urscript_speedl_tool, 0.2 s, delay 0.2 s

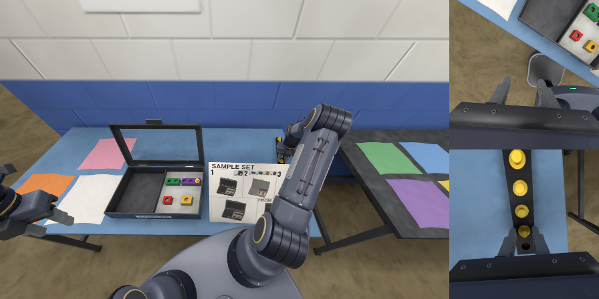R 343 711 542, 0 100 0, 99 0 -17, 28. L -434 416 104, 0 100 0, 91 0 42, 50. Base. Head -24 49. Camera 748, 0 75 66, 100 0 0

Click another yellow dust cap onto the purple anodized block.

speedl(in_tool([0.000, -0.004, 0.001, 0.00, 0.00, 0.00]), a=5) # right
rq_move(255) # right
speedl(in_tool([0.000, 0.000, 0.000, 0.00, 0.00, 0.00]), a=5) # left
rq_move(140) # left
set_base([0.000, 0.000, 0.00])
set_head([0.00, 0.00])
